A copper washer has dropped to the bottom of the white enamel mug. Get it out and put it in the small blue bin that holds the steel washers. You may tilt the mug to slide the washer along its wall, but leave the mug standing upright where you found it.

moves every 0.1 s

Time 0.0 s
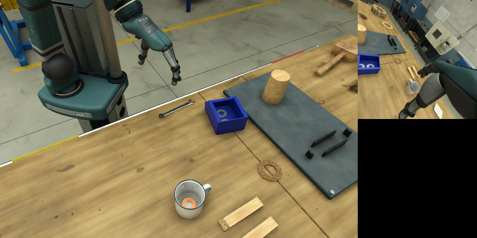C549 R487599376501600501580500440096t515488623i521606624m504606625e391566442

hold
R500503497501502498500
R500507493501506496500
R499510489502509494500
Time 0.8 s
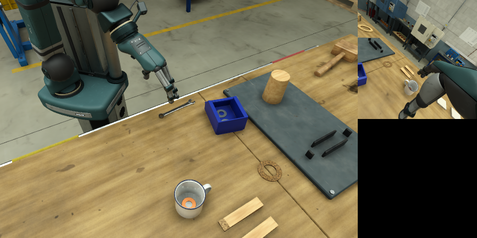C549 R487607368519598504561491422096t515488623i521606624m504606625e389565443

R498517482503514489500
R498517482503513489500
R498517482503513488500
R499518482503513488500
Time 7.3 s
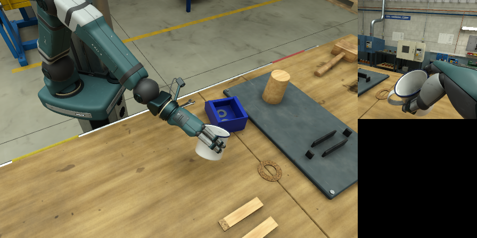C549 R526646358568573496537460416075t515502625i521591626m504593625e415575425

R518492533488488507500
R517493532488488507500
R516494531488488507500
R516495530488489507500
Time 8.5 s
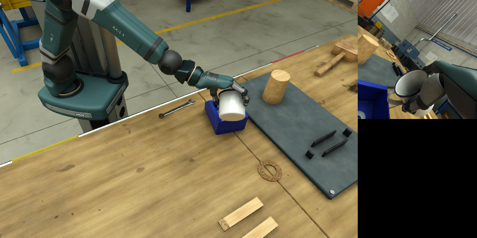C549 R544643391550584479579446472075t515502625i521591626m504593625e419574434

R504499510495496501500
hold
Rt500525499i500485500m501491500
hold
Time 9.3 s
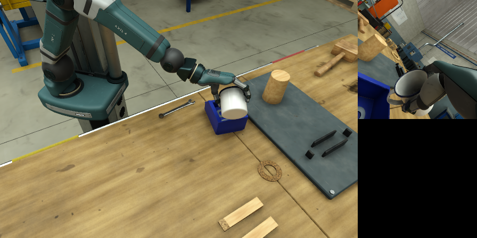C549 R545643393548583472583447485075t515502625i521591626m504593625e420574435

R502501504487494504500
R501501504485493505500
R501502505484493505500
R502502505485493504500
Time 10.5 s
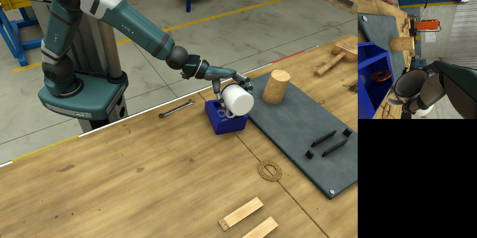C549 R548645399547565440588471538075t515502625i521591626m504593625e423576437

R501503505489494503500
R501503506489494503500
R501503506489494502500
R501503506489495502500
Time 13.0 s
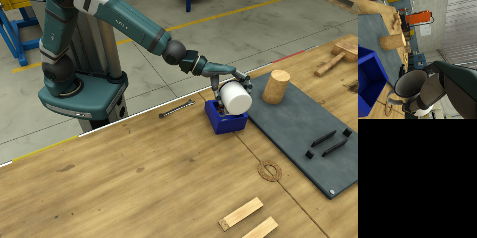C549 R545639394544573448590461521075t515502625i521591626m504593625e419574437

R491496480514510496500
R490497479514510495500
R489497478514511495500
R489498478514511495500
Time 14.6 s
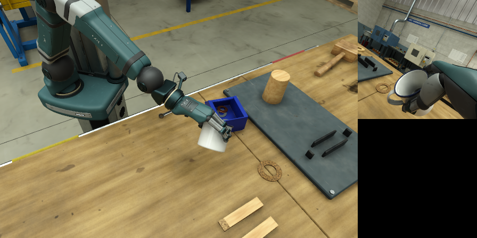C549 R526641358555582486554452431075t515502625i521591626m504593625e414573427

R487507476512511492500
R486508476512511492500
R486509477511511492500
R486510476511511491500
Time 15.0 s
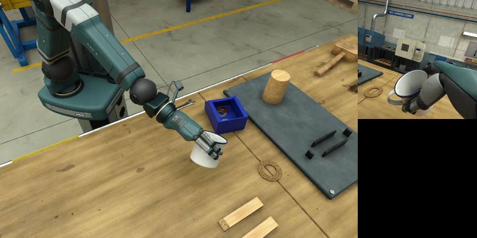C549 R520645348563577491536460415075t515502625i521591626m504593625e414575423

R486511476511511491500
R486512476511511491500
R486514476511511491500
R486514476511511490500
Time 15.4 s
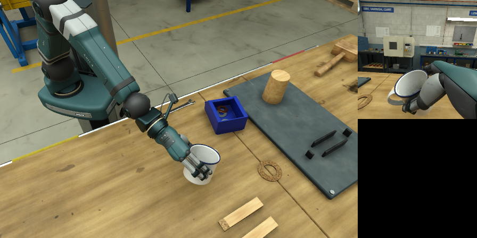C549 R515650338573568493516472405075t515502625i521591626m504593625e415577418

R486516477511511490500
R487517478511510490500
R487519478511510490500
R488521480510510490500t502525499m499491500
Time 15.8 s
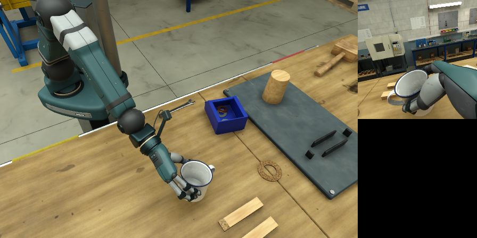C549 R510657328581557491498488401075t514502625i521591626m504593625e417581413

R490525485508508492500
R494528491506506494500
R496525495504504495500
R498519498503502497500
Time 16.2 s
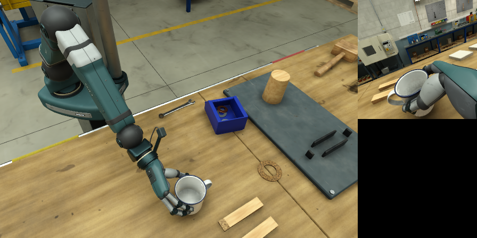C549 R507668324586549489488498401075t515502625i521591626m503593626e420586407

R499512500502501499500
R499508501501501499500
R499504500
hold
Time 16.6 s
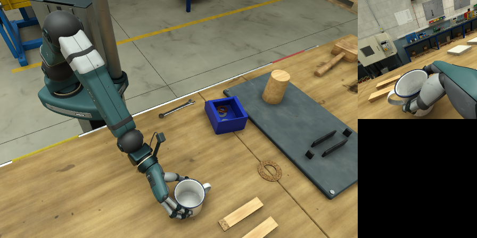C549 R507672324587548489487501401075t515502625i521591626m503593626e422588405

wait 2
Rt501513500i500492500m500495500
Rt499500500i500500501m500499500
Rt500498500i500502500m500502500
Rt500497500i500504500m500505500
Rt500492500i500510499m500510500
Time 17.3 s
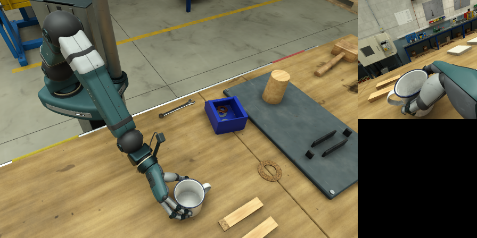C549 R507672324587548489487500401083t515498625i521595626m503597626e422588405

Rt500491499
Rt500494499m500505500
hold
R495498501t500497499i500503499m501503500
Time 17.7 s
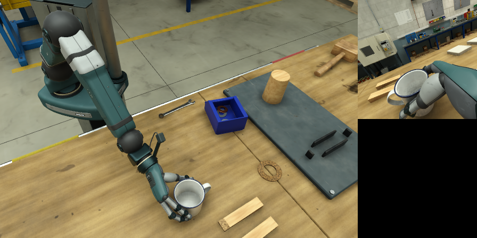C549 R507672324587548489487500401096t515491624i521603625m503604626e422588405

R487493502500501500500
R479487503500502500500
R474484504500503500500
R471481504500503500500
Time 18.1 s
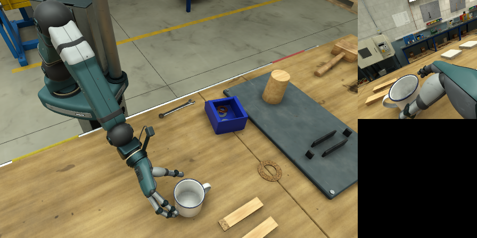C549 R497667325587548485483500401096t515488623i521605624m504606626e417583408

R468477504500504500500
R470474504500504500500
R475473503500503500500
R480476502500503501500
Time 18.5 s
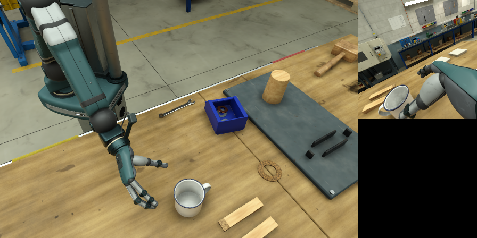C549 R485656327586548481478500402096t515488623i521605624m504606626e407575417

R483479502
R488485502500502500500
R494494501
R499499500
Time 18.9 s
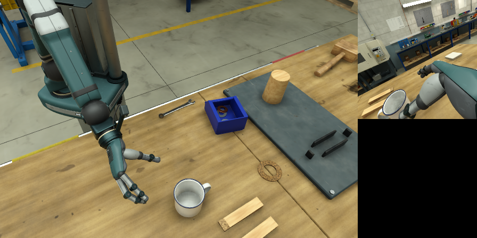C549 R481651327585548479476500403096t515488623i521606624m504606626e402571422

hold
hold
hold
hold
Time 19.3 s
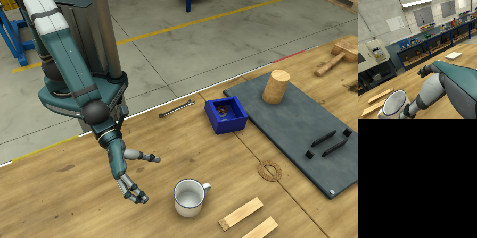C549 R481650327585548479476500403096t515488623i521606624m504606626e402571422

hold
hold
hold
hold
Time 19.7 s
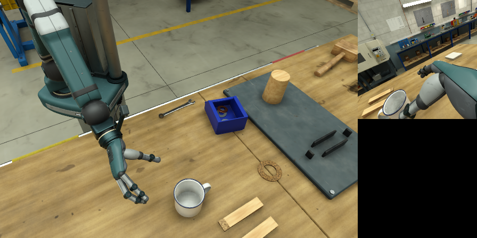C549 R481650327585548479476500403096t515488623i521606624m504606626e402571422

done
